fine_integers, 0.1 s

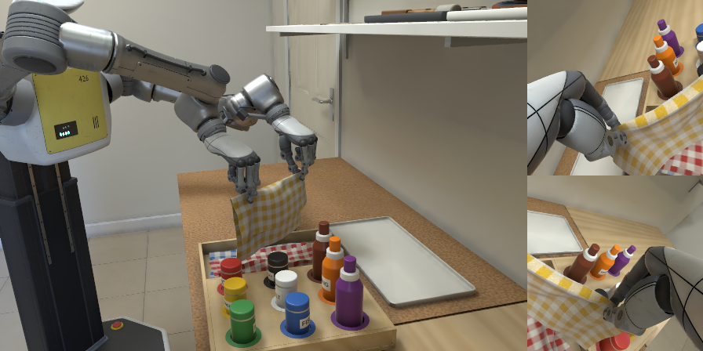R 703 -72 213, 9 -3 -100, 96 -25 9, 0, tips 18 44 133, 18 59 135, 7 48 68, -11 46 60. L 752 109 212, 9 -2 -100, -96 26 -9, 0, tips 18 -44 133, 18 -59 134, 7 -49 68, -11 -47 60. Base. Camera 1170 -872 568, -44 84 -32, 89 45 -4
70316,-7202,21262,24256,18694,808,0,1755,4409,13334,1770,5884,13452,729,4812,6801,-1072,4638,6038,75192,10857,21176,-18792,24420,-1083,0,1768,-4447,13262,1782,-5885,13405,735,-4868,6765,-1083,-4680,6027,0,0,0

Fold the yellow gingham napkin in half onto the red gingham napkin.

69942,-7758,21044,24896,17831,746,0,2054,7305,11935,2273,3174,12011,723,4767,6846,-1069,4562,6085,76119,9914,21051,-17962,24999,-1220,0,2062,-7113,11962,2280,-3270,12070,730,-4802,6784,-1081,-4617,6038,-1,-4,-3
